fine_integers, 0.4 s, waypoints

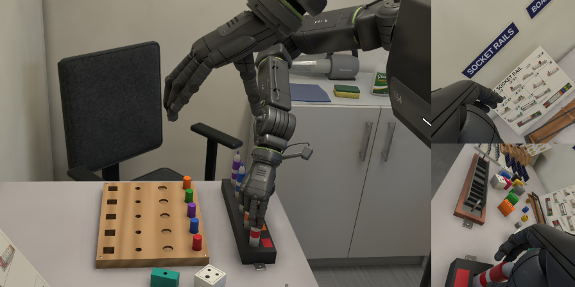R 360 -81 96, -1 -1 -100, 47 88 -2, 26, tips 12 19 104, 20 58 105, 5 58 105, -8 35 50, -18 34 45. L 528 265 487, 0 0 -100, -100 0 0, 81, tips 13 10 103, 18 -89 104, 3 -90 105, -11 -90 102, -24 -88 86. Base. Camera 621 836 720, -15 -89 -43, -99 13 7
35984,-8141,9588,-7578,-30454,244,2641,1236,1935,10440,2031,5839,10537,541,5833,10473,-841,3473,5031,-1825,3403,4532,52835,26495,48663,22210,-22211,-20,8060,1264,1034,10330,1775,-8904,10425,337,-8954,10525,-1056,-9012,10210,-2367,-8787,8574,0,0,0

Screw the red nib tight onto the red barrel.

36526,-8253,9774,3447,-31227,138,2713,1246,1868,10440,2031,5914,10537,539,5872,10472,-839,3472,5283,-1741,3237,4809,52921,26664,48590,22193,-22196,-12,8060,1263,1034,10330,1775,-8904,10425,337,-8954,10525,-1056,-9012,10210,-2367,-8787,8574,5,9,2
